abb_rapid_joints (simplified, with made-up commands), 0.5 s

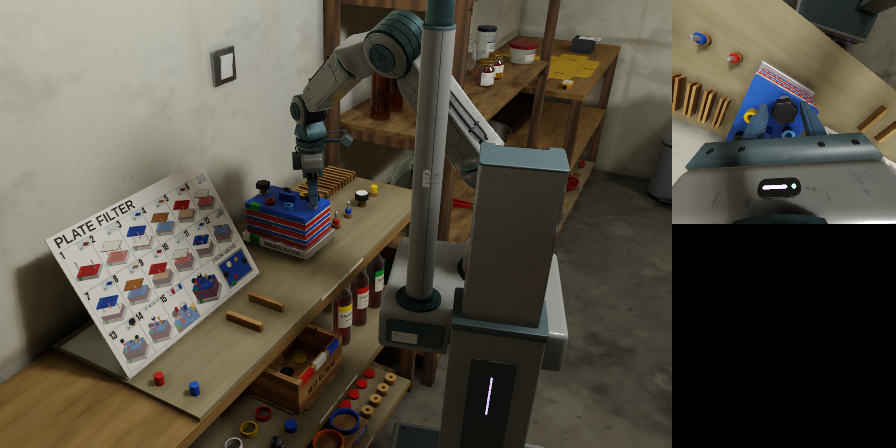R joints -99 33 -40 106 26 51 118, 239 452 161, 1 -1 -100, -94 -33 0, 46. Torso joints 528. Base. Camera -1087 78 833, 85 20 -48, 23 -97 0
MoveAbsJ [-99.3,33.0,-40.1,106.3,25.8,50.7,117.7], v10, fine, tool0;
g_MoveTo 46.0;
Set_torso [528.2];
Set_base [0.0,0.0,0.0];

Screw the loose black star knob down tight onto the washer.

MoveAbsJ [-89.6,29.7,-26.7,106.3,16.2,48.4,69.2], v150, fine, tool0;
